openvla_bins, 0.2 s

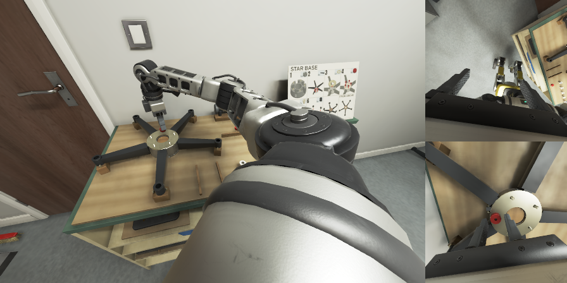R -214 -72 600, 0 75 67, 45 60 -66, 36. L -338 81 -142, 0 74 67, 50 -58 64, 110. Base. Head -60 42. Camera 451, 0 -74 -67

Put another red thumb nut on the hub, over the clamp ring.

151 116 125 128 95 98 83 128 128 128 128 128 128 255 128 128 128 128 128
